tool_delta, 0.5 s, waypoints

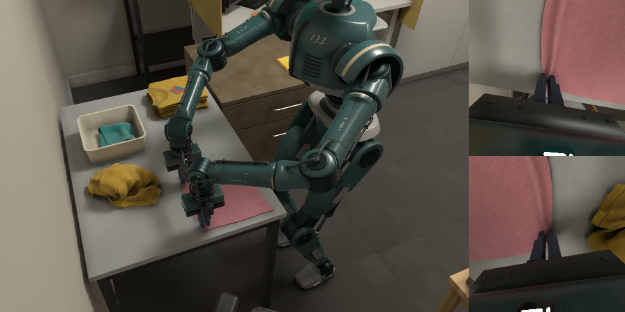R -161 973 940, -1 100 0, -92 0 -38, 7. L -89 973 766, 0 100 1, 93 0 38, 6. Base. Camera 988, 0 68 73, 100 0 0

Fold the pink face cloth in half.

R500488477493500500495 L500512475507499500501 B500500500
